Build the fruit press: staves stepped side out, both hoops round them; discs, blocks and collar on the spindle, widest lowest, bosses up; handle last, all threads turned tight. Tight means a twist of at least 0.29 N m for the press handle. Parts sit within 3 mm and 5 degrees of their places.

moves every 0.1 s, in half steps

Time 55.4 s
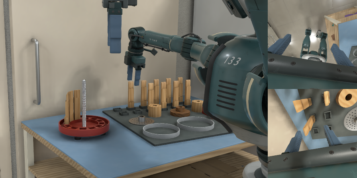C512 R499590695493599513543515411060e555542634 L489524461500600500491500600110e544481411

R496532505501498502460
R499518503501498502460
R501506502500500500460
R500500500500500500460
R499498498500500500461
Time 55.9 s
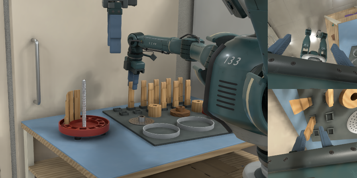C512 R499595696492599514544516411031e555543634 L489524461500600500491500600110e544481411

R500500500
hold
hold
hold
hold
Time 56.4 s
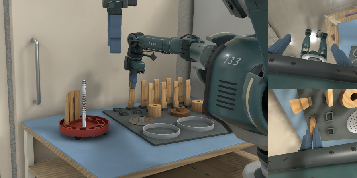C512 R499595696492599514543516411006e555543634 L489524461500600500491500600110e544481411

R500496500
R500476496
R500460488497496499500
R498464469485468490500
R493480451477438479500
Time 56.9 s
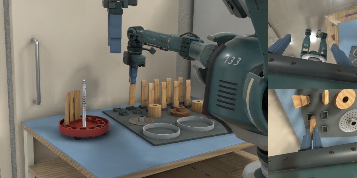C512 R499588691495600506558507419006e554542634 L489523461500600500491500600110e544481411

R486488442483424482500
R484492443493420492500
R486492446497420499500
R486492446498420501500
R482492444497418499500
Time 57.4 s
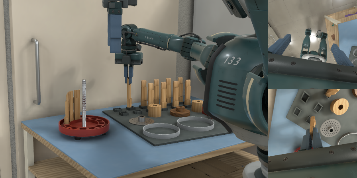C512 R494585676500600501598501481006e555542634 L489524461500600500491500600110e544481411

R482492444499420498500
R483492445500420500500
R484492447498420501500
R483492445497420499500
R482492444499420498500
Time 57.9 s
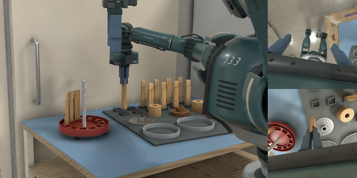C512 R490583661500600500584500554006e559543635 L489524461500600500491500600110e544481411

R481490446499420498500
R483492445499418498500
R483492445497420499500
R483492445497420499500
R483492445500418500500
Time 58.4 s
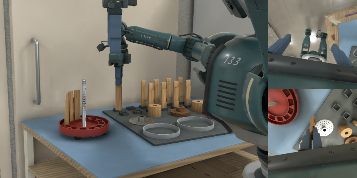C512 R485581646500600500522500598006e557543634 L489524461500600500491500600110e544481411

R483492445500420500500
R483490445499422498500
R483490445499420498500
R482492448498420501500
R483492445498420501500
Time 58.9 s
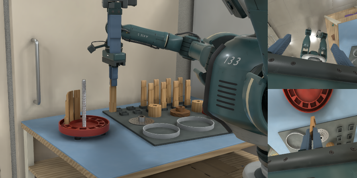C512 R481578631499600500449499586006e554541634 L489524461500600500491500600110e544481411

R483492445499420498500
R481492446499420498500e475488493
R479494450499420498500e475480493 Le499498498
R476496454500420500500
R470496459500422500500
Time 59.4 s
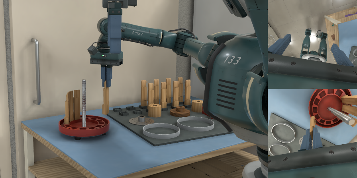C512 R475577617500600500404499527006e547538632 L489524461500600500491500600110e544481411

R465500462499426498500
R446504461500432500500
R427510463500442500500e433474471
R406514468500442500500e416470457
R395518476503440498500e404478444
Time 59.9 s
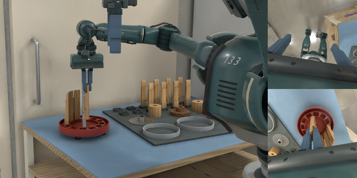C512 R456579607500600500406500467006e531532625 L489524461500600500491500600110e544481411

R405522489520450491500e398478429
R423520502535466485500e405484420
R443514509527482492500
R462514510
R483510510503500501500
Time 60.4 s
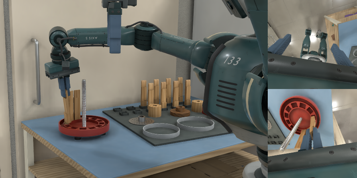C512 R439584608506598518416515448006e510530609 L489524461500600500491500600110e544481411

hold
hold
R500498500
hold
R501506502
R502512503497502499500
